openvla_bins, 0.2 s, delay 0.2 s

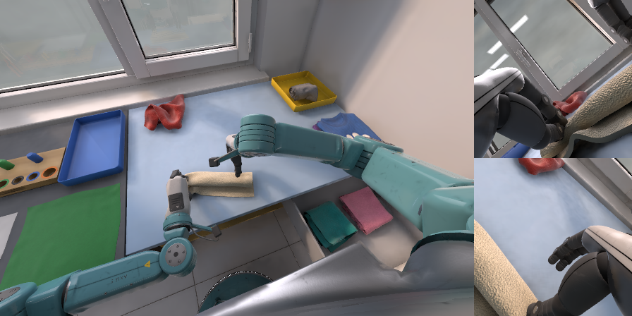R -8 17 530, -3 67 74, -24 -73 64, 61, tips 15 9 125, 21 85 126, 4 85 125. L -161 63 524, -18 -24 95, 19 94 27, 0, tips 13 -37 124, 21 -43 123, 5 -50 126. Base. Head -20 54. Camera 1204, 0 -58 -81

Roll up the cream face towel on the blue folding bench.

129 138 126 128 137 141 165 128 128 128 128 128 128 128 128 128 128 128 128 128 128 128 0 128 128 128 128 128 128 128 128 128 128 128 128 128 128
